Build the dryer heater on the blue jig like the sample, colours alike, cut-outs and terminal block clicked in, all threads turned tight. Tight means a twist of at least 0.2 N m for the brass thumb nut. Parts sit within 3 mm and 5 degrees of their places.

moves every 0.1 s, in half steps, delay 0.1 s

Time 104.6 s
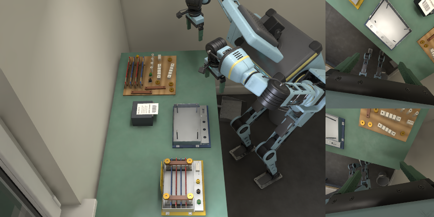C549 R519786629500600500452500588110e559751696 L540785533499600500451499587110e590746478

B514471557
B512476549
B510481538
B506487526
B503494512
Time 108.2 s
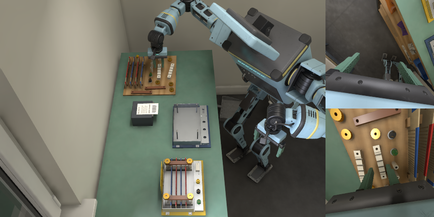C549 R468845635500600501400500503036e516772692 L592812461499600500435500576110e666774451

R500540500
R500540500
R500532500
R500522500
R500512500
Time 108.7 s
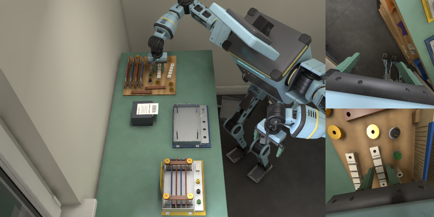C549 R468855635500600501400500503036e514776691 L591812461499600500435500576110e666774451

hold
hold
hold
R500500500500500502465
hold
hold
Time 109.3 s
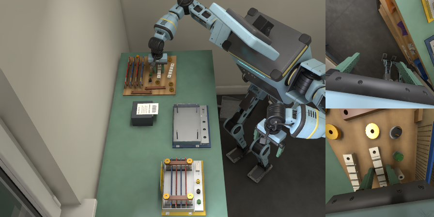C549 R468857635499600501400499503033e514776691 L591812461499600500435500576110e666774451

hold
hold
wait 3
R500480500
R500460500
R501438498500498500500
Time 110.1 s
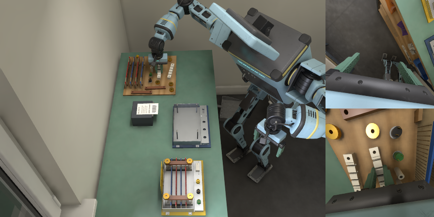C549 R468855635499600501400499503019e514775691 L591812461499600500435500576110e666774451

R506426492500496498500
R514428474500486500500
R524442450500474500500
R530460439500466500500
R530472439500462500500
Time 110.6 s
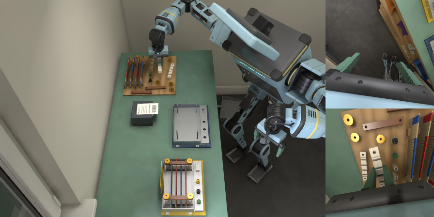C549 R471838629499600501400499493019e515774691 L592812461499600500435500576110e666774451

R532480438500460500500
R531482436500462500500
R531484434500462500500
R531486434500462500500e452588434
R531488434500462500500e458560432
